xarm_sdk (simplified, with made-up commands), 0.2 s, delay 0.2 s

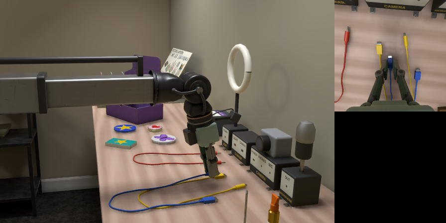R 962 41 43, 25 3 -97, 12 -99 0, 12. Base. Camera 656 -770 408, 22 95 -24, 98 -22 1
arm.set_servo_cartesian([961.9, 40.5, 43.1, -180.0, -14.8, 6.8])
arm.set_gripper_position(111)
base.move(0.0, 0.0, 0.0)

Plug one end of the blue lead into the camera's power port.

arm.set_servo_cartesian([1047.8, 83.0, 56.6, -180.1, -14.8, 0.9])
arm.set_gripper_position(0)
